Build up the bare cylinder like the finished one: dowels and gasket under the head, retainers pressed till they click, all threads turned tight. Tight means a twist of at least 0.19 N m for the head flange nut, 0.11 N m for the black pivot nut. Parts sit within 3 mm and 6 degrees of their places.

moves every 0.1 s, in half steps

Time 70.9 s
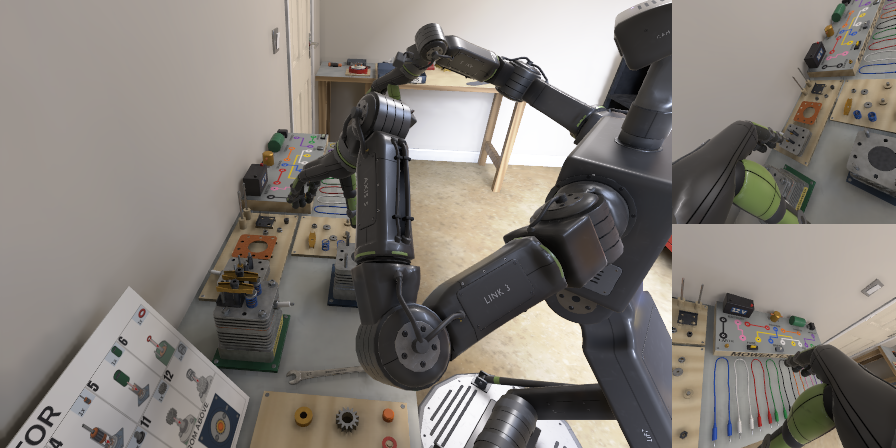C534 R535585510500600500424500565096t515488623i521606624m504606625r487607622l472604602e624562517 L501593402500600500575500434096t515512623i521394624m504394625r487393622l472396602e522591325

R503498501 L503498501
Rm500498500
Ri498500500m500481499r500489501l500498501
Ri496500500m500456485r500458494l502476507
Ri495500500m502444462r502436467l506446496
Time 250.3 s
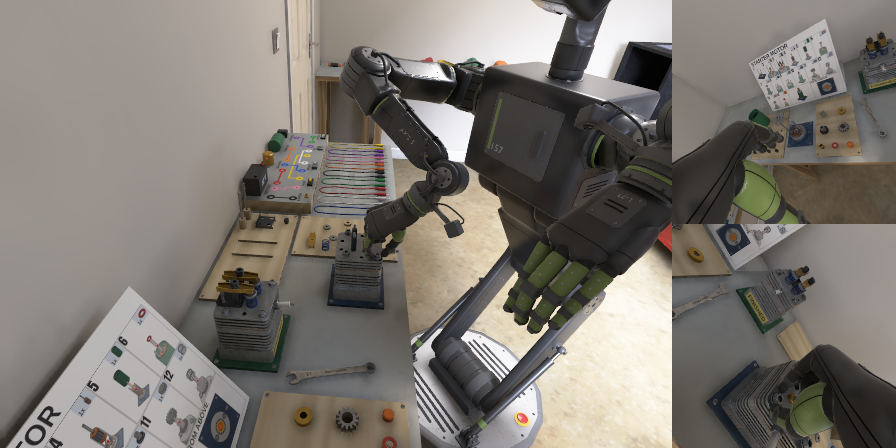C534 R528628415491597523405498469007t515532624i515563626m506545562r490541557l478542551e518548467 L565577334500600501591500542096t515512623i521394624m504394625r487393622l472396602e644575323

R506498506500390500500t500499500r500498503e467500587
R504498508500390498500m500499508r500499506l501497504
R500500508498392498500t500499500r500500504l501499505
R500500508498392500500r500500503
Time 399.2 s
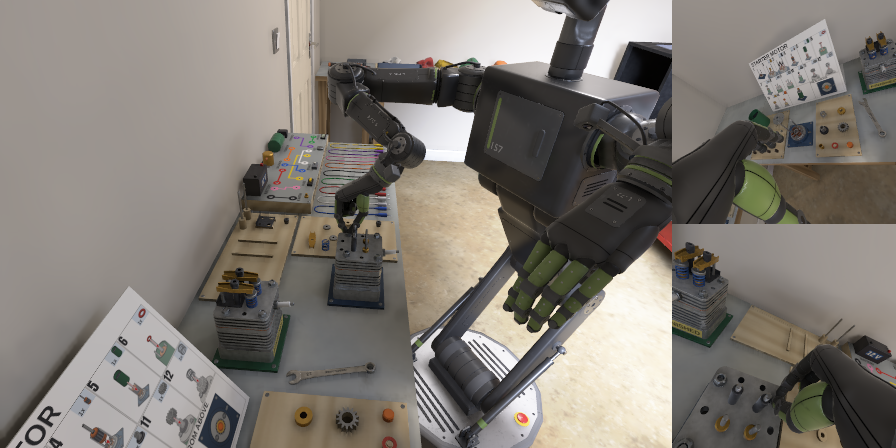C534 R512627436493598482405498530000t516542622i516555624m507545563r490542556l478541551e509564508 L565577334500600501591500542096t515512623i521394624m504394625r487393622l472396602e644575323

R506506500502572498500t500502499i501498499m500500501r500501501l500500501e497526422
R506506502502544498500t500502500i501496499m500500502
Rt500503499
Rt500504499i500494498
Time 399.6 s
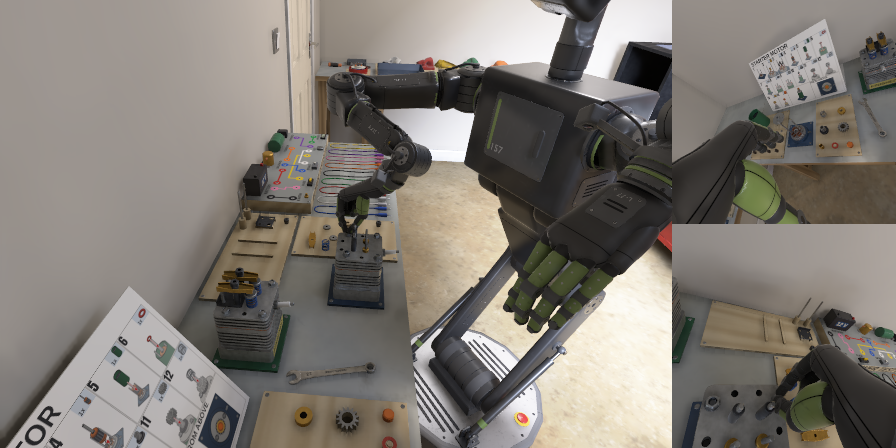C534 R512627436488598484416498554000t516543622i517555624m507545565r490543557l478541552e509567498 L565577334500600501591500542096t515512623i521394624m504394625r487393622l472396602e644575323

Rt500505498i500493497
Ri501492497m500500499
R504506502502494496500t500502499i501495498m499499501r500499501l501499501
R504506502502486498500t499494501i499502500m499500502r500500503l501499504
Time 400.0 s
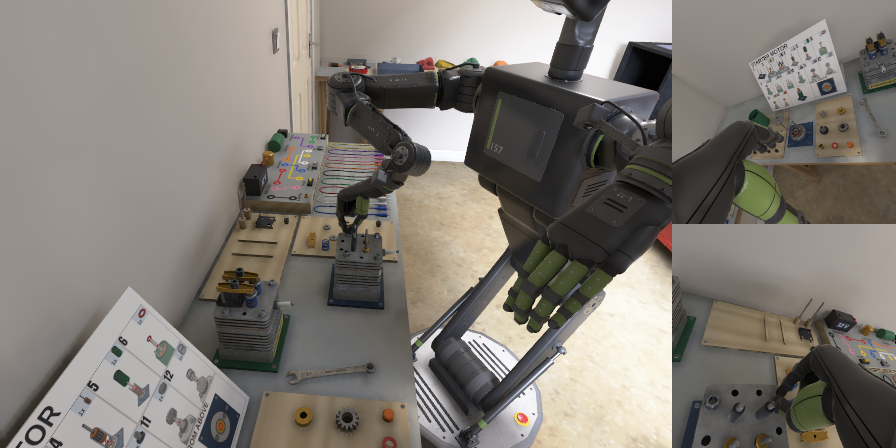C534 R512628436489598485414499552000t516543622i516555624m506544565r490542558l478541553e509567498 L565577334500600501591500542096t515512623i521394624m504394625r487393622l472396602e644575323

R502506504500466498500t499489502i499507501m499499507r500499505l501498505
R502506504500444498500t499487503i499508502m500500504l500499502
R502506504502422498500t499486503i499509502m500500503l500500502e507476578
R498502504502406498500t499493501i499505501m500500502r500500502l500500502
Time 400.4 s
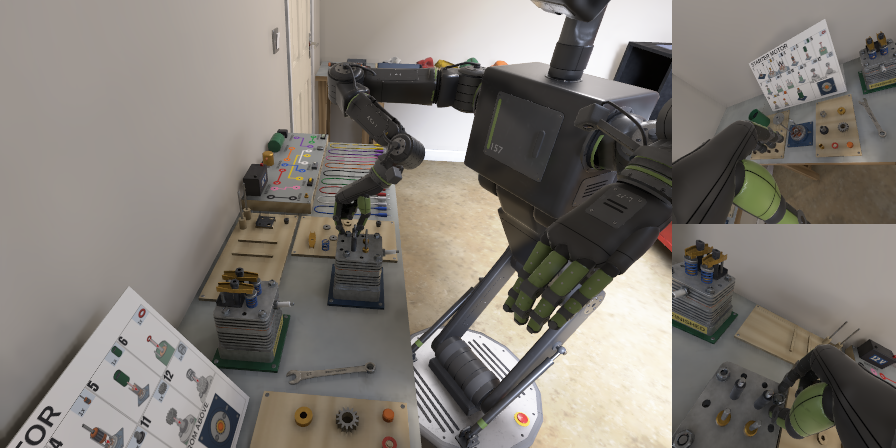C534 R512628436497598482400499508010t515530625i515564626m506544570r490541563l478540557e509564509 L565577334500600501591500542096t515512623i521394624m504394625r487393622l472396602e644575323

R498498504500400498500t499499500i499502500m500500502r500500502e524472611
R498498504498398500500t500501500i500499500m500500504r500499503l501500502
R498498504498400500500t500502500i500498500
R498498502500402500500l500500501e526460559
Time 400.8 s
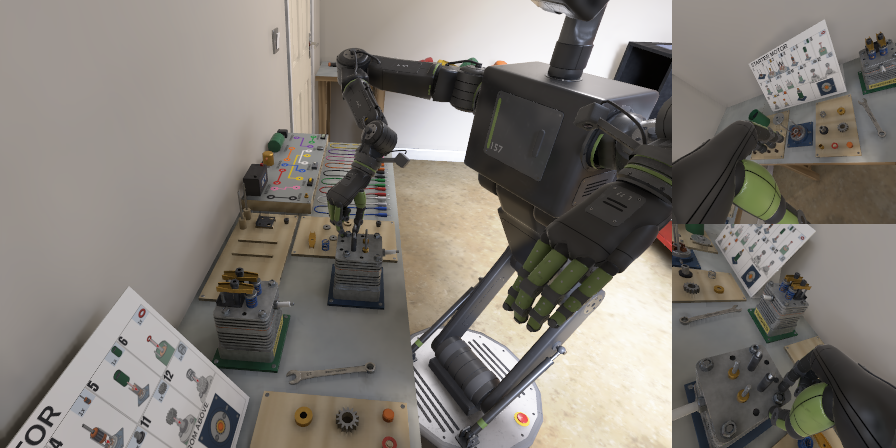C534 R512629437510599486421499438009t515530625i515564626m506544574r490540566l479539559e515559531 L565577335500600501591500542096t515512623i521394624m504394625r487393622l472396602e644575323

R498498500498420500500 Le498502500
R498498498498442500500
R500498500498452500500e504460492
R502496500500456498500
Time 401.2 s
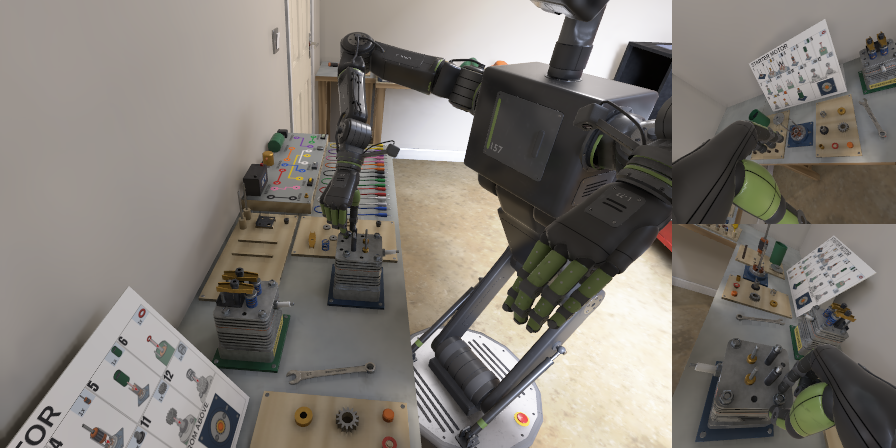C534 R512629437515598491456498410009t515530625i515564626m506544575r490540566l478539560e517550533 L565577334500600501591500542096t515512623i521394624m504394625r487393622l472396602e644575323

R498496500500456500500e495472476
R496496498500458502500e494514494
R500500500500458500500
R502500502498462500500e496550510
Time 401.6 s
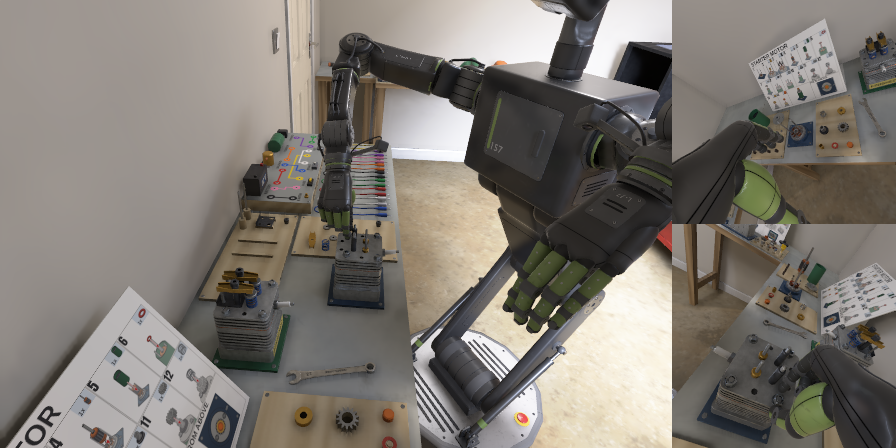C534 R511629436517599496486499401009t515530625i515564626m506544575r490540566l478539560e516550531 L565577334500600501591500542096t515512623i521394624m504394625r487393622l472396602e644575323

R502496502498478500500
hold
R502498502500498500500
hold
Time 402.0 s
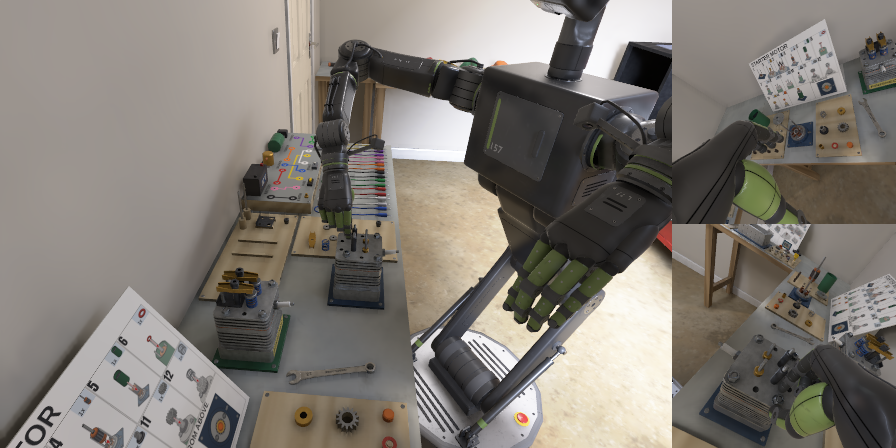C534 R511628437517599497492498400009t515530625i515564626m506544575r490540566l478539560e516554532 L565577335500600501591500542096t515512623i521394624m504394625r487393622l472396602e644575323

R502498502
Rt499501500i500498500
Rt500506498i501493498m500499499r500500499l500500499
Rt500503500i501496500m500499500r500500501l501500500
Rt501506499i501494499m500500499r500500499l501500499
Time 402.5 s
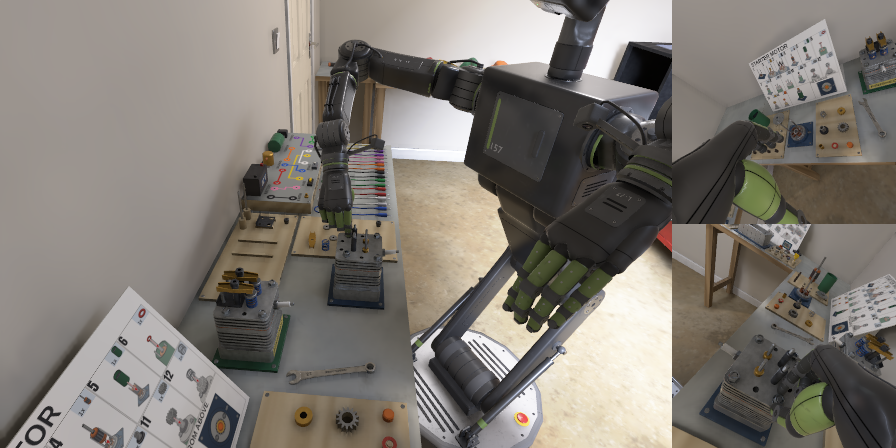C534 R512628437517599497492498400003t515534624i516560625m506543574r490540566l479539559e516554532 L565577334500600501591500542096t515512623i521394624m504394625r487393622l472396602e644575323

R500500502500506502500t501509498i502491497m500500497r500500497l500500497
R500500502500524502500l500500497
R502500504500542500500t501510497i501490497m500500497r500500497e504480502
R504498504500548500500m500500497r500500497l501501498
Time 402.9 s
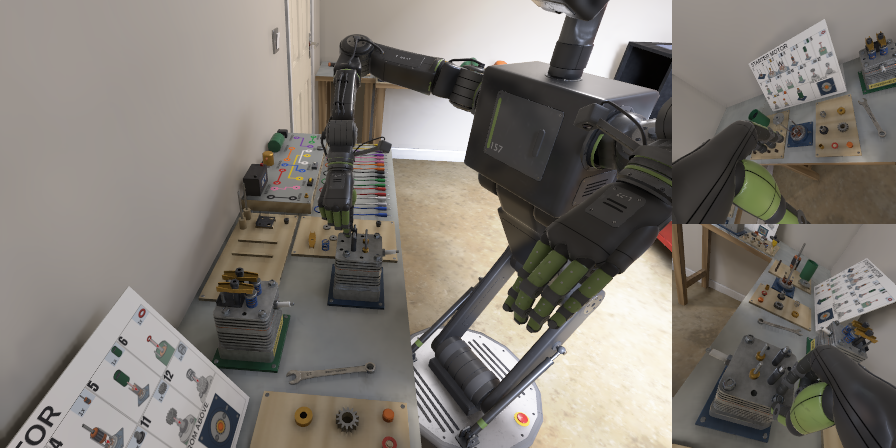C534 R512628437515599494471499404001t515535624i516559625m506544571r490540562l479539556e517551533 L565577334500600501591500542096t515512623i521394624m504394625r487393622l472396602e644575323

R504498504500548498500m500500497l501501498
R502500504500548498500i501489496m500500497r500500497l501501498
R502500504500550500500t502510497i502488496m500500497r500501497l500500498
R502500504500556500500t502512496i502486495m500500497l500500498
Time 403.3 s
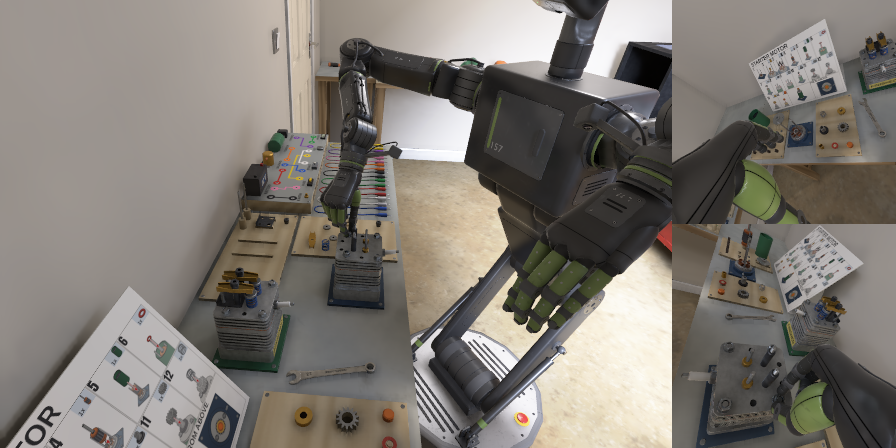C534 R512628437513598488439499421000t515536624i516559625m506544567r490541559l479540554e517554534 L565577334500600501591500542096t515512623i521394624m504394625r487393622l472396602e644575323

R504500506500570500500m500500497r500501498l500500498
R504500504500584500500m500500497r500501498l500501498e479528459
R506500504500596500500 Le494502500
R506502504500602500500e469524397
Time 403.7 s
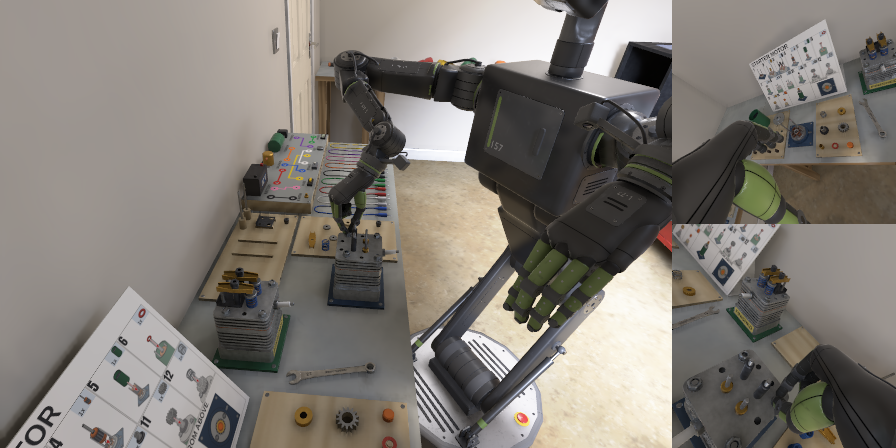C534 R512627436503598481404498474000t516541622i516555624m507544564r490542557l478541551e513560526 L565577335500600501591500542096t515512623i521394624m504394625r487393622l472396602e644575323

R508506504502604500500t500504498i501492497m500501499r499502499
R508506502502602500500t500506498e480528377
R508506502502592500500t500506498i501490496e489528396
R508504500502572498500e497520420
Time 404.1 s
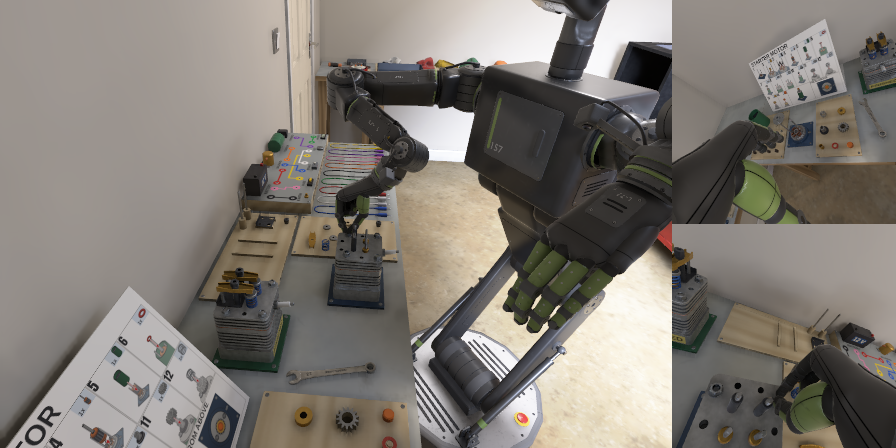C534 R512628436490598483410498543000t516542622i516555624m507545563r490543556l479541551e509565503 L565577334500600501591500542096t515512623i521394624m504394625r487393622l472396602e644575323

R506504502502542498500e500506452
R506504502502516498500i502490496
hold
Ri502491496
hold
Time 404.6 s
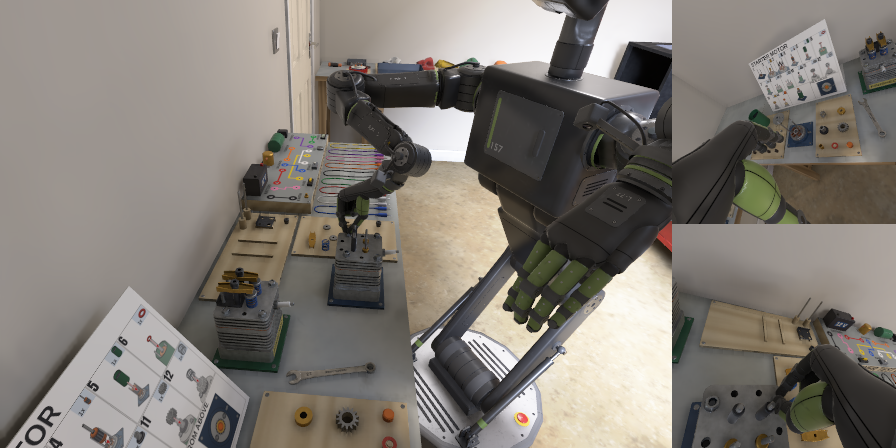C534 R512628436488598485416498554000t516542622i517555624m507545563r490543556l479541551e509566497 L565577335500600501591500542096t515512623i521394624m504394625r487393622l472396602e644575323

R504504502t500502499i501494498m500500502r500499501l500500501
Rt499494501i499502500m500499505r500498505l501499503
Rt498489502i498507501m500500507r500499506l501498507
Rt499488503i498509502m500499505r500499505l500499504
Rt499488503i498509502m500500502r500500502
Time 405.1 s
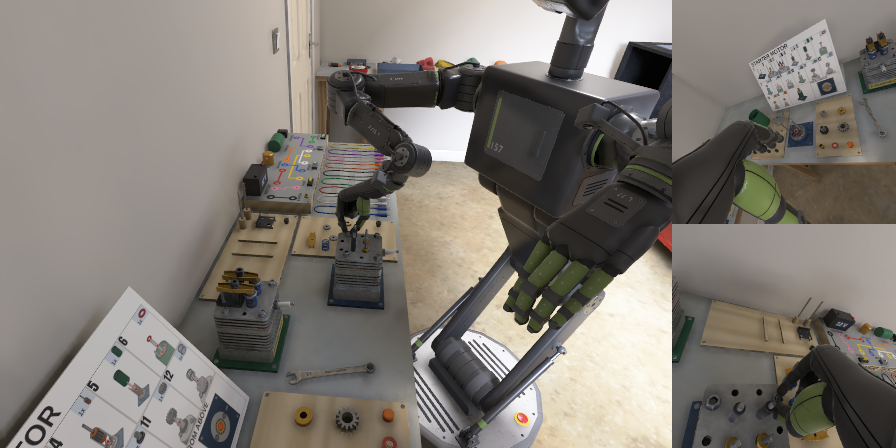C534 R512628436488598485416498554004t515534623i516560625m507544570r490542562l479540557e509566497 L565577334500600501591500542096t515512623i521394624m504394625r487393622l472396602e644575323

Rt500495501i499506501m500500502r500500502l500500502
Rt500499500i500502500m500500502r500500502l501499503
R502496502i500499500
R502484502t500501500m499500502r500500502l500500501e498476498
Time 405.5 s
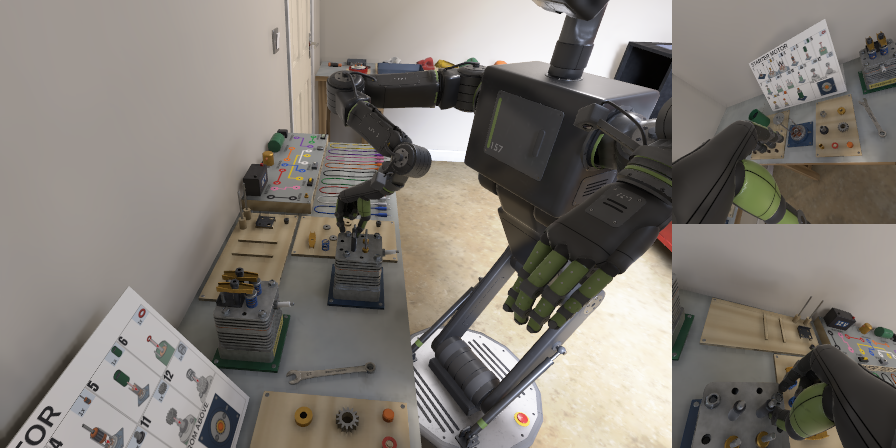C534 R512628436489598485416499554010t515530624i515565626m507544572r490541564l479539559e509566497 L565577334500600501591500542096t515512623i521394624m504394625r487393622l472396602e644575323

R500466502r500499501e500452496
R500448502m500500502r500499501e502434498
R502438502498496500500r500499501e508420500
R500442500500478500500e511422516
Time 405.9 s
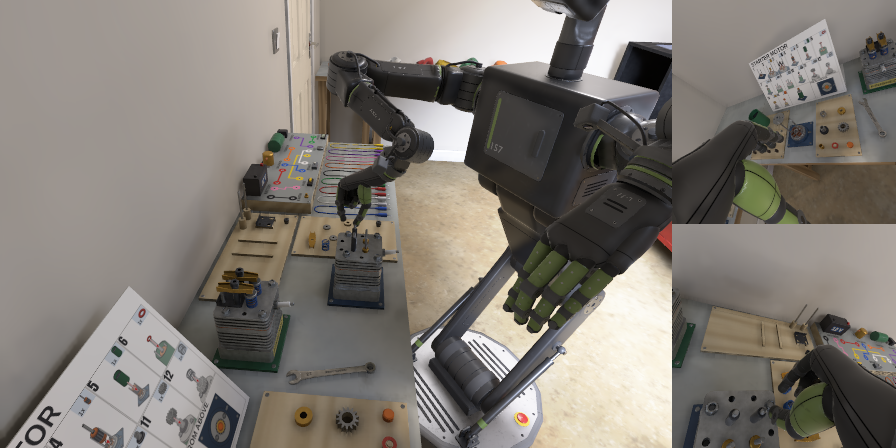C534 R512619436489598485415499553009t515530625i515564626m506544574r490540565l478539559e510553497 L565577334500600501591500542096t515512623i521394624m504394625r487393622l472396602e644575323

R498454498500454500500e509442544
R498474494500438498500
R498492494500432500500
R498500492500432500500
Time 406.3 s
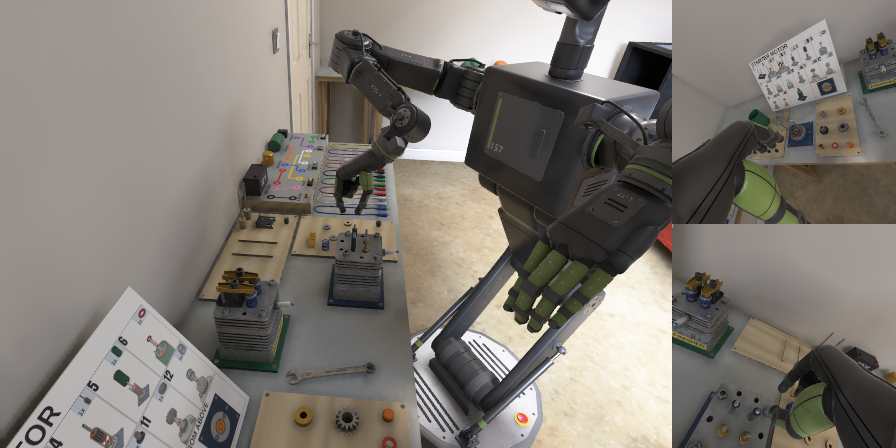C534 R512612434496598482401499513009t515530625i515564626m507544574r490540566l478539559e511545508 L565577334500600501591500542096t515512623i521394624m504394625r487393622l472396602e644575323

R498500490500430500500
R498500490500430500500
R498500490500430500500
R498500492498430500500
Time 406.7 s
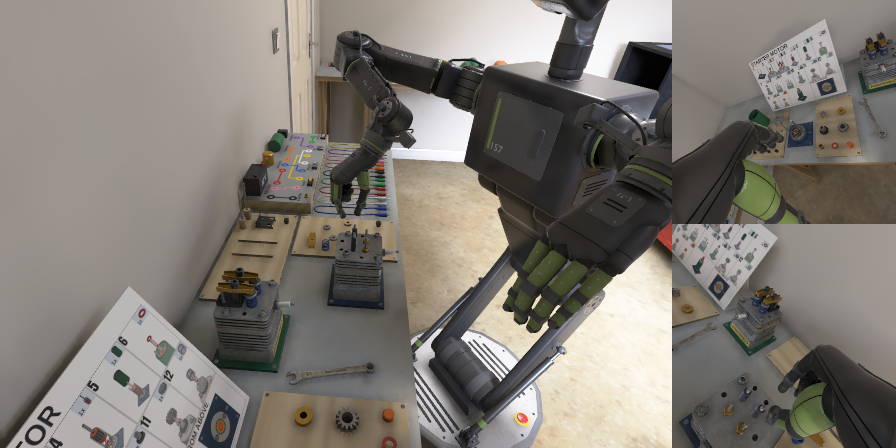C534 R512613432505599484408499462009t515530625i515564626m507544574r490540566l478539559e514548523 L565577334500600501591500542096t515512623i521394624m504394625r487393622l472396602e644575323

R498500492498428500500
R498500490500430500500e511498530
R498498488500430500500e508486514
R500498488500432500500
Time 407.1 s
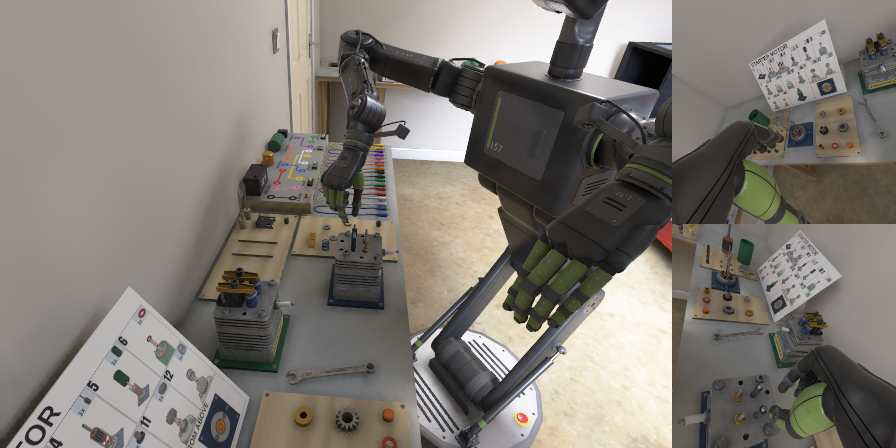C534 R512613429513599489440499420009t515530625i515564626m507544574r490540566l478539559e516547530 L565577335500600501591500542096t515512623i521394624m504394625r487393622l472396602e644575323

R500498490498438500500
R498498490498438500500
R498500492500438500500e487518478
R500498490500436500500e483530469
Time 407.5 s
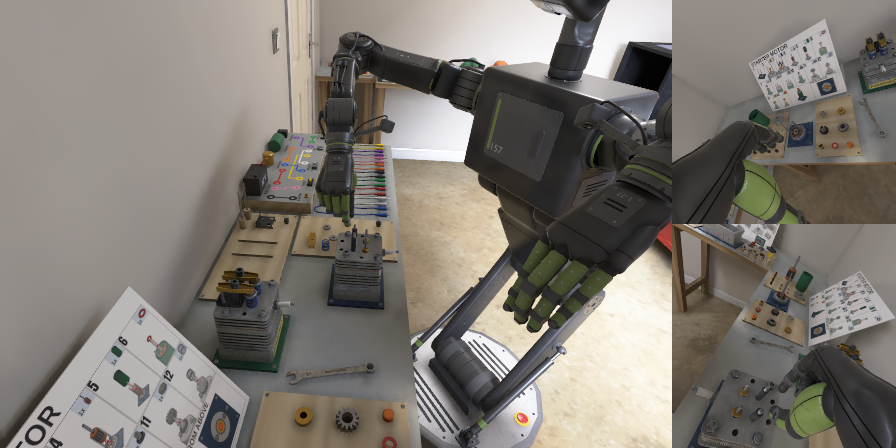C534 R511613427517599496482499402009t515530625i515564626m507544574r490540566l478539559e515549527 L565577335500600501591500542096t515512623i521394624m504394625r487393622l472396602e644575323

R502498488498432500500e481540461
R504500488498430500500e480540449
R504498488498428500500e482534441
R502498488500428502500e484526428
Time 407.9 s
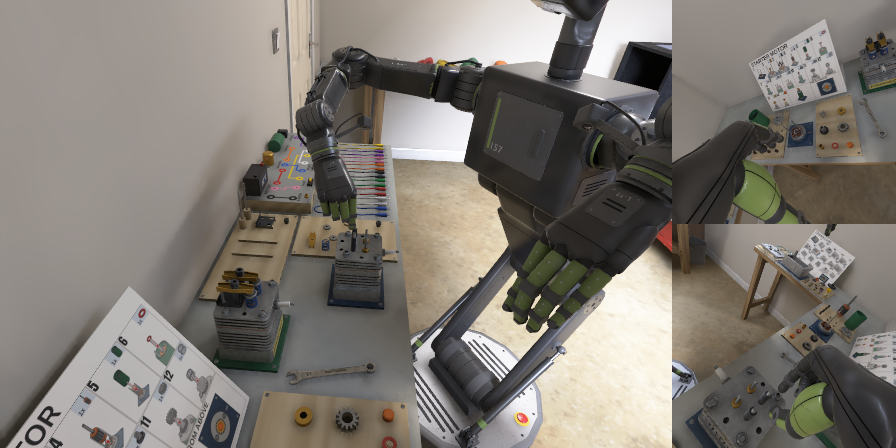C534 R511613424517598504533498405009t515530625i515564626m507544574r490540566l478539559e511557517 L565577334500600501591500542096t515512623i521394624m504394625r487393622l472396602e644575323

R502498488500428502500e488518422
R502500488500428500500e491516414
R502500488500430500500e497512414
R502500488500430502500e501510408
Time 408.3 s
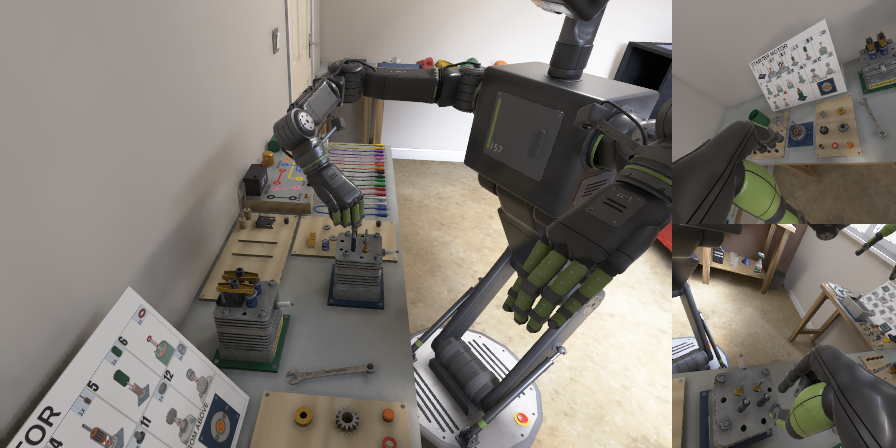C534 R511614421512599512576499436009t515530625i515564626m507544574r490540566l478539559e509561499 L565577334500600501591500542096t515512623i521394624m504394625r487393622l472396602e644575323

R502498490500430502500e507504406
R502498490500430500500e513502406
R502500490500430500500e519504409
R502498490500430502500e523500413
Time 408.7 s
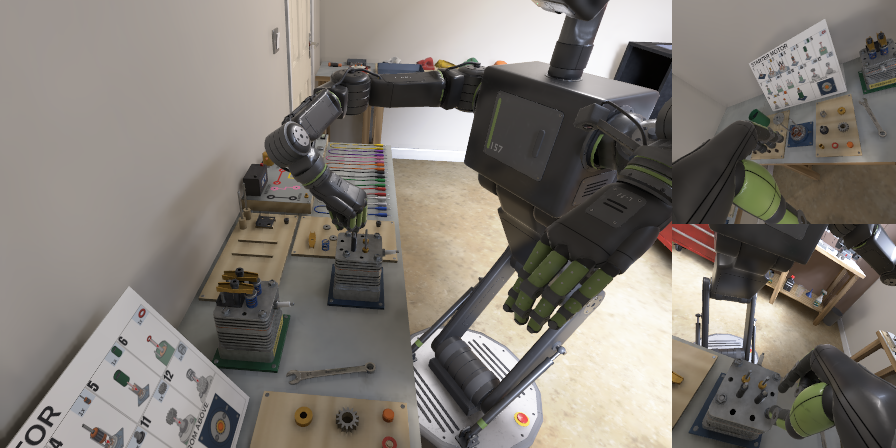C534 R511614418504599516599499483009t515530625i515564626m507544574r490540566l478539559e512561480 L565577334500600501591500542096t515512623i521394624m504394625r487393622l472396602e644575323

R500498492500430502500e527496419
R502506492500436502500e526500425
R502526494502450500500e526512443
R502540498502464500500
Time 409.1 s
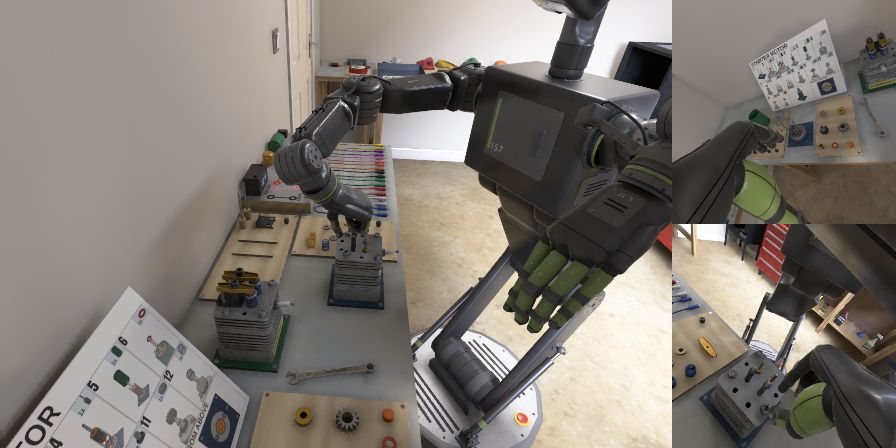C534 R510616416496599516596499529009t515530625i515564626m507544574r490540566l478539559e517562465 L565577334500600501591500542096t515512623i521394624m504394625r487393622l472396602e644575323

R500542502
R500532502498496502500
R502516504
R502502504
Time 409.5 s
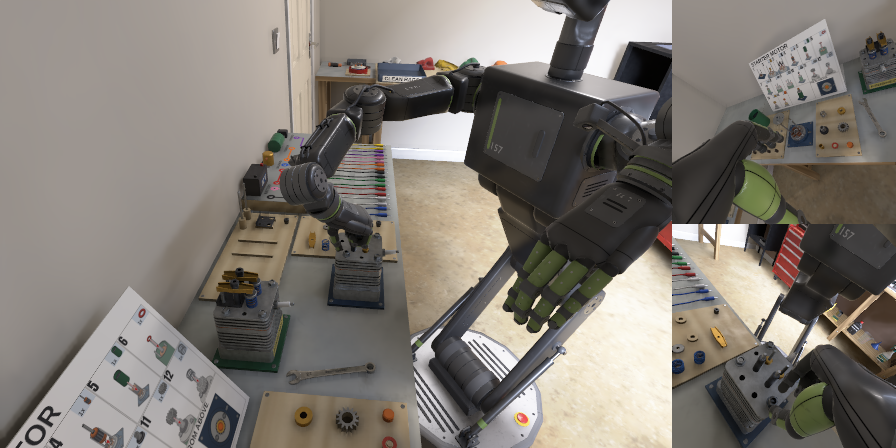C534 R510624416494599516593500536009t515530625i515564626m507544574r490540566l478539559e518566463 L565577334500600501591500542096t515512623i521394624m504394625r487393622l472396602e644575323

hold
hold
hold
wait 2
R502496504
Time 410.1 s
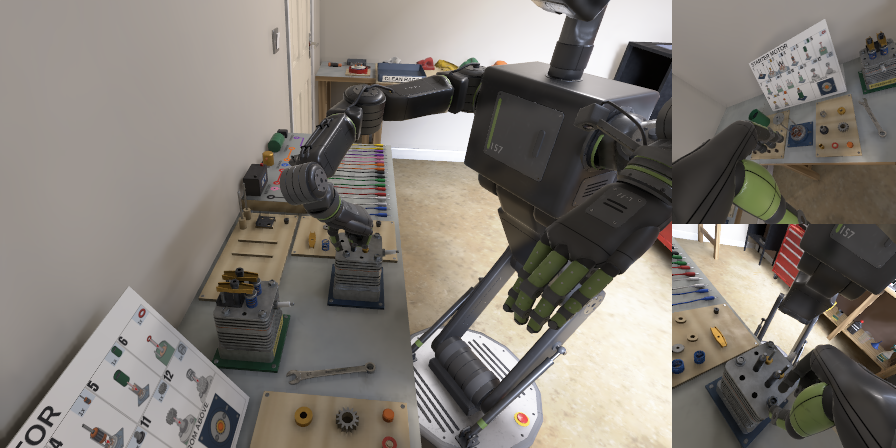C534 R510624416494599516593500536009t515530625i515564626m507544574r490540566l478539559e518566464 L565577334500600501591500542096t515512623i521394624m504394625r487393622l472396602e644575323

hold
hold
hold
R502504502
R502510502
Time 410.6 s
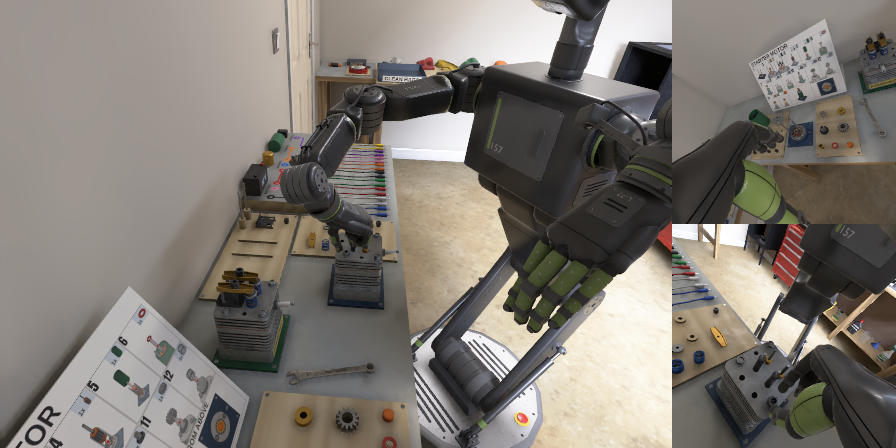C534 R510624416494599516593500536009t515530625i515564626m507544574r490540566l478539559e518566464 L565577334500600501591500542096t515512623i521394624m504394625r487393622l472396602e644575323

R502514504
R502514504
R500512504
R500510504502500498500
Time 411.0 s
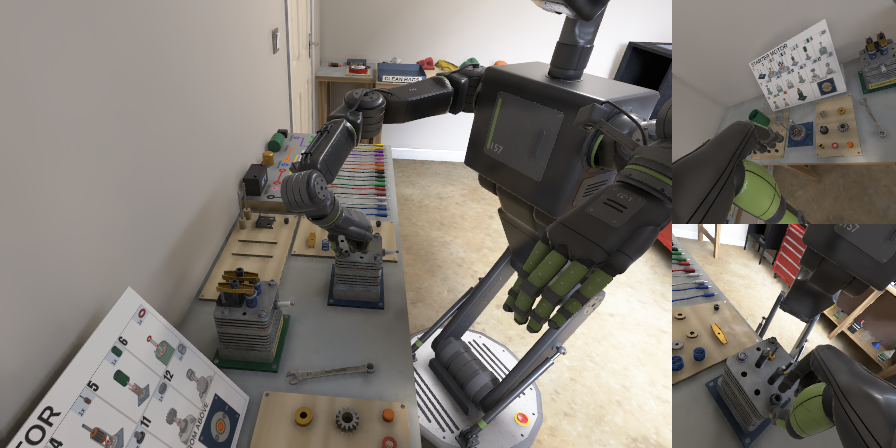C534 R510627416494599516593500536009t515530625i515564626m507544574r490540566l478539559e518568463 L565577334500600501591500542096t515512623i521394624m504394625r487393622l472396602e644575323

R502506504
R502502504500500500500
hold
hold
Rt500505500i501495500
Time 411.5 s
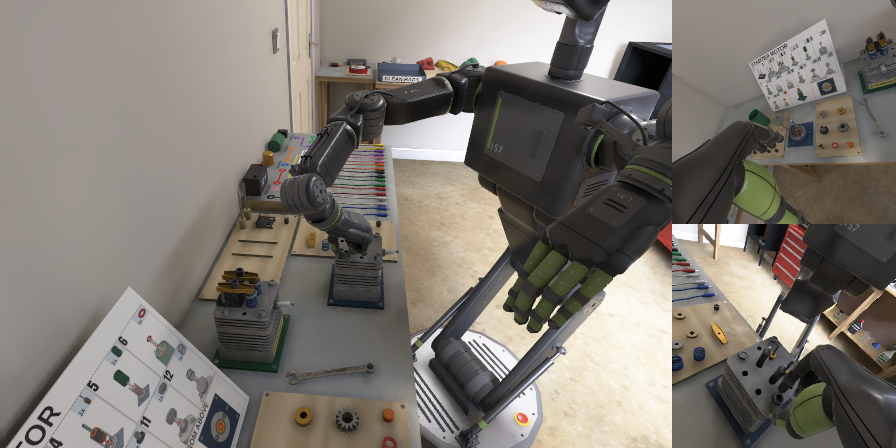C534 R510628416495598517593499536009t515530625i515564626m507544574r490540566l478539559e519569463 L565577334500600501591500542096t515512623i521394624m504394625r487393622l472396602e644575323

R502496502t500504499i501494499
Rt500505500
Rt500504499i500494498
Rt501509497i502489496m500500497r500500497l501500498
Rt501513495i502485495
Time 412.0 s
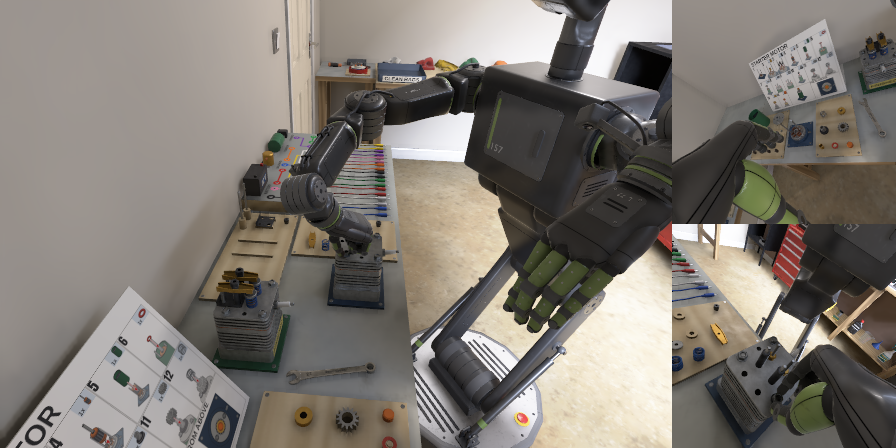C534 R510628416495598517593499536002t515535624i516559625m507544573r490540565l479539559e519569463 L565577334500600501591500542096t515512623i521394624m504394625r487393622l472396602e644575323

Rm500500497r500500497l501500497
Ri502486495m500500497r500500497
R500498504500504500500m500500497l501500498
R500498504500526500500m500500497r500500497l500500498
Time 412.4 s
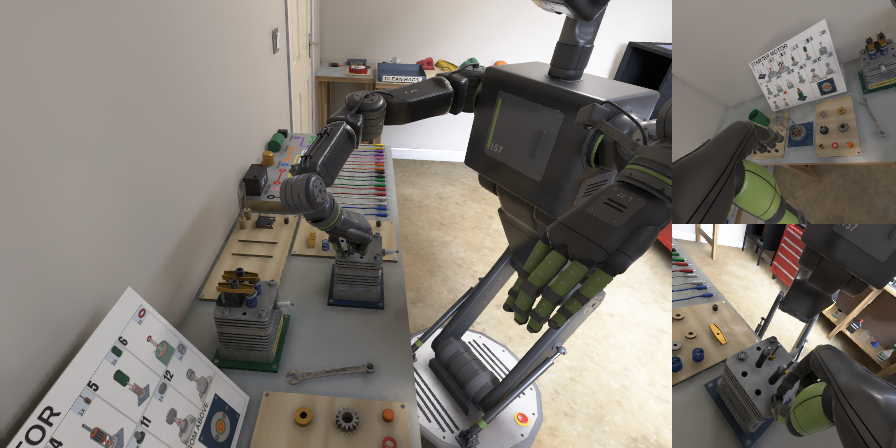C534 R510628416495598517594499533001t515536623i516558625m507544569r490540561l479539556e519569463 L565577334500600501591500542096t515512623i521394624m504394625r487393622l472396602e644575323

R498498502498554500500m500500497l500500498e483504533
R496498504498580500500t502512496m500500497r500501497l500500498
R496498506500596502500e467502587
R496498506500602500500m500500497r500501498l500501498
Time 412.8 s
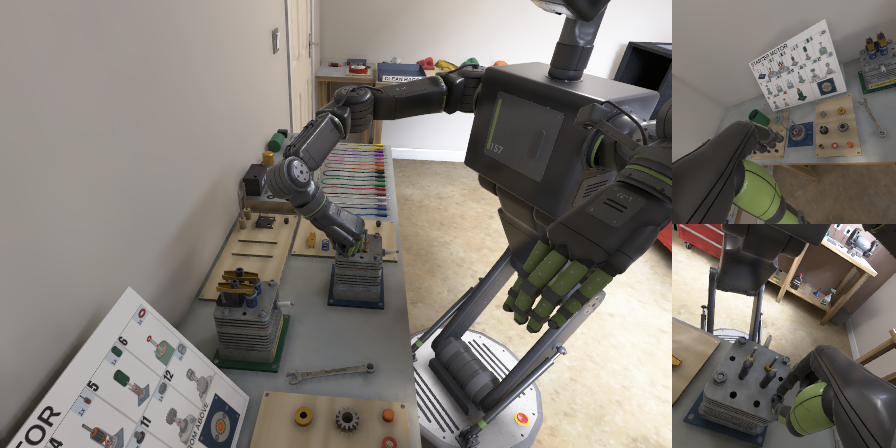C534 R510628416505598517596500472001t514536623i516558625m507544566r490541558l479540553e513569476 L565577334500600501591500542096t515512623i521394624m504394625r487393622l472396602e643576323

R498498506498602500500e476496617
R498498508498604500500m500501497r500501498
R500498508498604500500e492486614
R500498508498604500500r500501499l500501499e499472606
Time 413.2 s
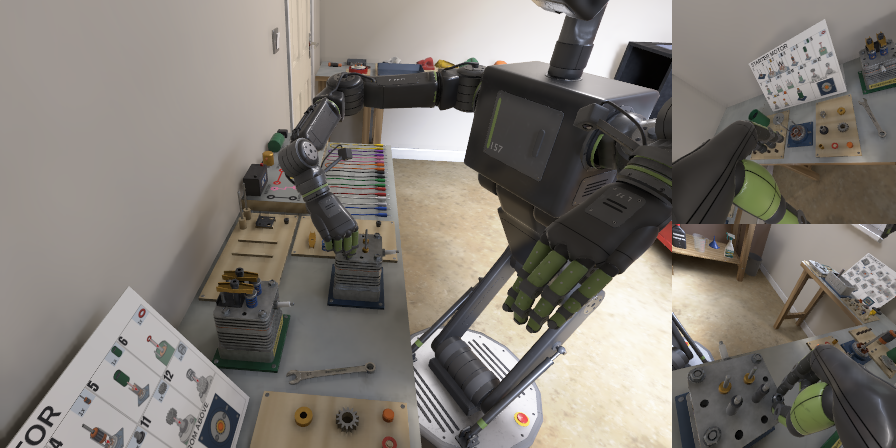C534 R510628416515599508549499413001t514536623i516558625m507545563r490542557l478540552e509568500 L565577334500600501591500542096t515512623i521394624m504394625r487393622l472396602e644575323

R500498508500600500500
R502498508500588500500
R502498506498572500500t503511496r499501499
R504498506498544500500
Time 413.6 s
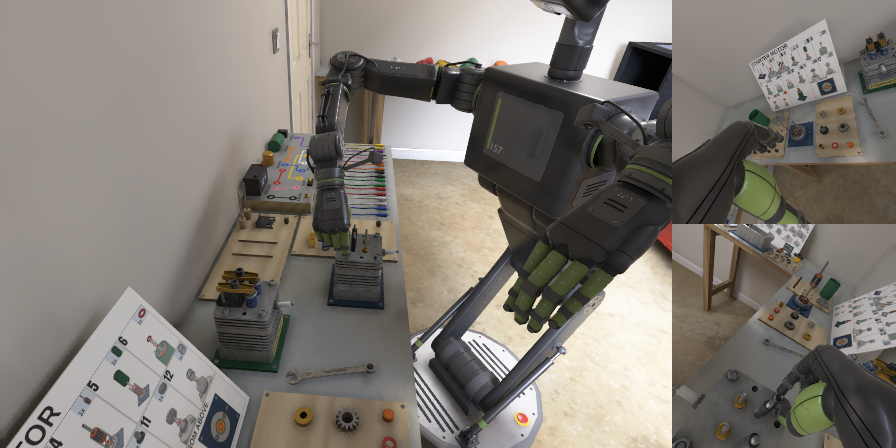C534 R510628417518598497491498400001t514536623i516559625m507545563r490542556l478541551e510558514 L565577334500600501591500542096t515512623i521394624m504394625r487393622l472396602e644576323

R504498504
hold
hold
R504498504500494502500t503509497i502489496
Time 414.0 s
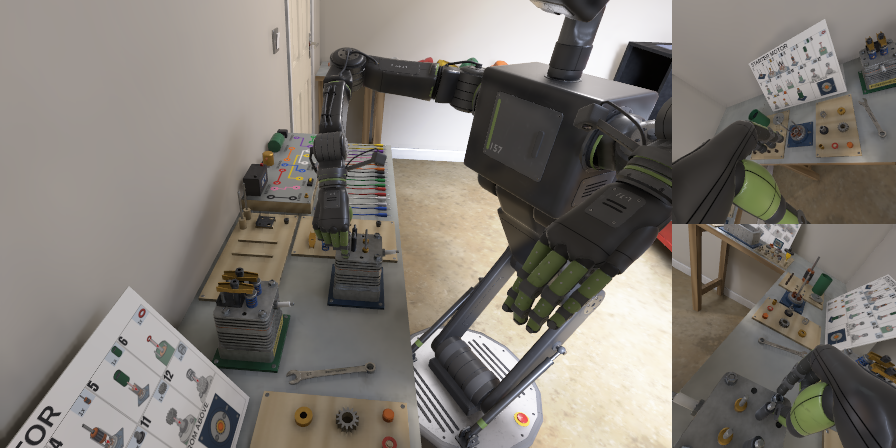C534 R510628417517598496489498401002t514536623i516558625m507545563r489543556l478541551e511556514 L565577334500600501591500542096t515512623i521394624m504394625r487393622l472396602e644576323

R502498504500484500500t501504499i501496499
R502498502500464500500t500499500i500501500e496532486
R502498502500442500500t500497500i500503500
R502498500500422500500
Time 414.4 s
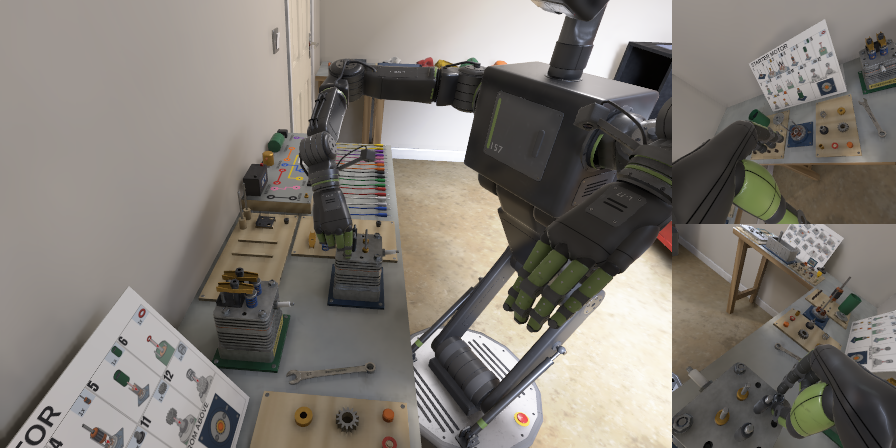C534 R510628417517598502521499402005t514534623i516562625m507545562r489543556l478541551e510562512 L565577335500600501591500542096t515512623i521394624m504394625r487393622l472396602e644575323

R500500498500406500500e496540424
R502498498500398500500
R502498498500398500500
R504500500500398502500m500500501r500500501e514508385
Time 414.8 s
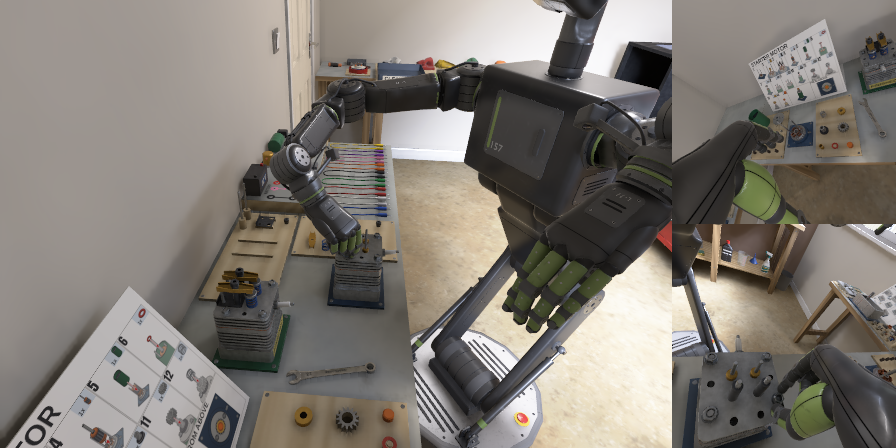C534 R510628416511598513582498443006t514533623i516562625m507545562r489543556l478541551e510570492 L565577334500600501591500542096t515512623i521394624m504394625r487393622l472396602e644575323

R506496500500398502500t500499501i499501500m500500502r501497503l501499504
R504496502500400502500t501498501m500498507r500498506l500499503
R504498502500402500500m500499504l501498506e537494399
R502498504502414502500m500497505r500500503
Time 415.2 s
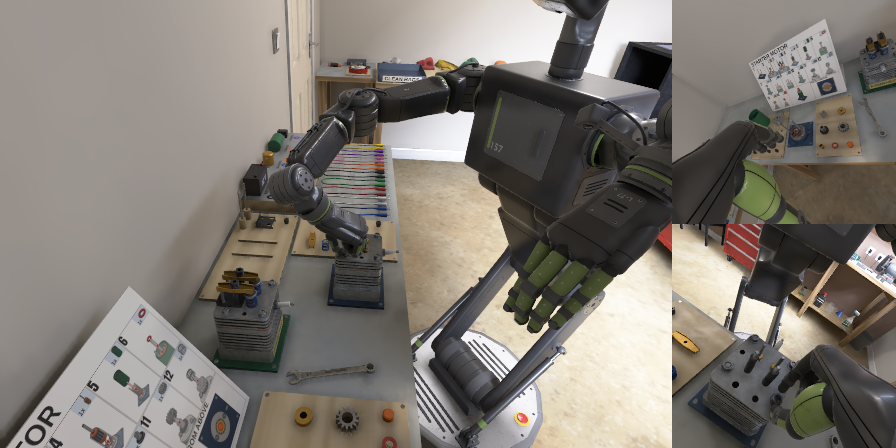C534 R510628416500599516599498512008t515531624i515563625m507544568r490540562l478540556e515569470 L565577334500600501591500542096t515512623i521394624m504394625r487393622l472396602e644575323

R502496504502432504500m499498504r500500502l501499504
R502498506502460502500r500500502
Rr500500502l500500502
R498498504500498500500m500501502r500500502
